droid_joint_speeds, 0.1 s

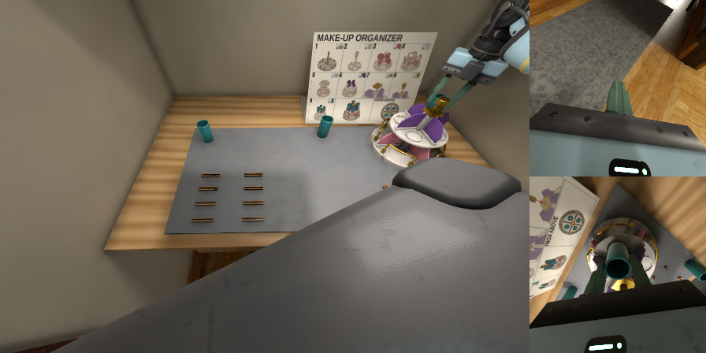R joints 125 82 -88 57 -92 99 40, 403 -725 972, 0 4 -100, -91 -42 -2, 39. L joints 30 19 -114 40 -85 45 -155, -161 267 388, -82 0 -57, 0 100 0, 0. Torso joints 396. Base. Head -25 56. Camera 182 -30 1288, 51 -24 -83, -42 -91 0

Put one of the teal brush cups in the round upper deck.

[0.02, 0.02, 0.01, 0.03, -0.01, 0.03, 0.01, 0.73, 0.00, 0.00, 0.00, 0.00, 0.00, 0.00, 0.00, 1.00, 0.000, 0.000, 0.000, 0.00, 0.00, 0.00]
